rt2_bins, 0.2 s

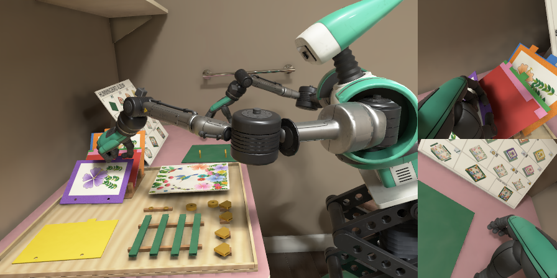R 573 -295 58, -1 -1 -100, 100 -6 -1, 96, tips 15 -10 124, 21 104 125, 4 104 125, -12 104 122, -28 103 103. L 777 163 83, 8 -44 -89, -98 -17 -1, 7, tips 18 -31 107, 19 -61 109, 6 -45 62, -10 -42 56, -22 -41 51. Base. Camera 287 1041 385, 23 -94 -26, -97 -22 -7

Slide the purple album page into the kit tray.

0 128 128 128 128 128 128 0 128 128 128 128 128 128 128 128 128 128 128 128 128 128 128 124 147 125 128 128 128 255 128 128 128 128 129 127 128 128 128 128 128 128 128 127 128 128 128 128
